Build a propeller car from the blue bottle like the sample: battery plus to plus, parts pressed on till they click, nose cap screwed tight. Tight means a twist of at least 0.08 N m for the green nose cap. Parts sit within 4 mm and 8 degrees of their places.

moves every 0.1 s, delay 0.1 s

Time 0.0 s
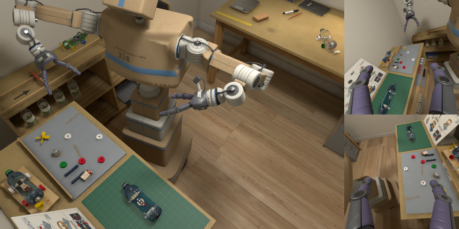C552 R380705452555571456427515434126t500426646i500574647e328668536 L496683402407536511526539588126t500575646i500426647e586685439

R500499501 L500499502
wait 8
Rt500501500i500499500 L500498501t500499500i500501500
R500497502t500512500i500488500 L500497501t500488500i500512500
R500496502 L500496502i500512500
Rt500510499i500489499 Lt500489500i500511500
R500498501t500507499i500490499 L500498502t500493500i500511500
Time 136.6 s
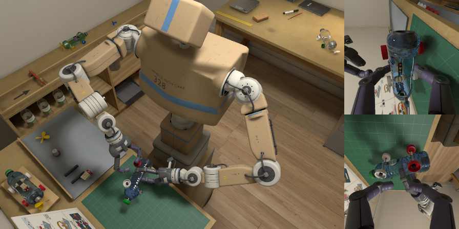C552 R460740367538587467566499575030t500476631i500523630e404680434 L465757366405528514527596493045t500533646i500472646e583714352

R498498497e503498497 L500490502
Re501500499
hold
hold
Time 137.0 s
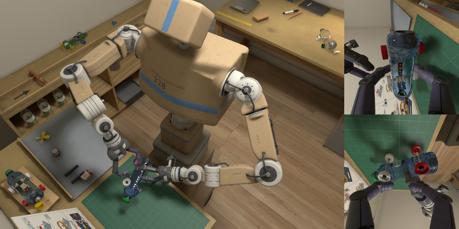C552 R459739364538587467566500575030t500476630i500523631e406679433 L465754366405528514527596493045t500533646i500472646e584713351

hold
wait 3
R495490506t500498500i500502500
R490482509e491486507 L500498501
R481478513e485481513 L502497501
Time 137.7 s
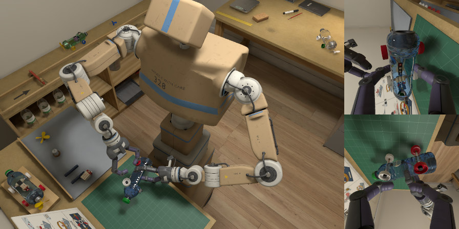C552 R458737365538587467567500575032t500475630i500524631e405679434 L465754366405528514527596493045t500533646i500472646e584713351

R471481516500501500500 L504496501
R458490520502506501500 L510492501502500499500
R449499522503512502500e474491529 L514486501506500499500
R445505523504519502500e476492531 L512481503517498497500e507492499
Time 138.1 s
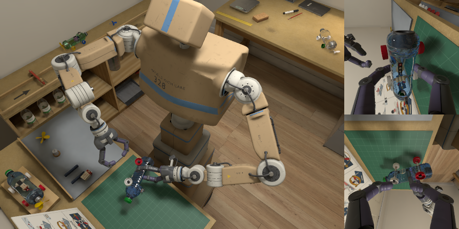C552 R447732370536587466569500572034t500475630i500525631e397673441 L467752365405528514528596494045t500533646i500472646e586712351

R443508523505525502500 L508477507529497494500e507486495
R444509523505528503500e482496529 L502475511539496491500e501486493
R443509523504530503500e484495529 L498473512545495490500e496487492
R448509522502528502500e487499527 L494479513548494489500e496495495
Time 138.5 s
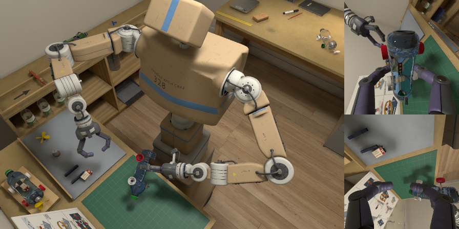C552 R421735381519590462591499542034t500474630i500525631e387671455 L470742368407530522536586537045t500533646i500472646e590706349

R451511521502527502500e489504525 L491485514550494488500e488501496
R455513519501525502500 L488492515550494488500e484508499
R457515517500523502500 L486497514547494489500e483512501
R458517517498522502500 L488501513540495491500e485514503
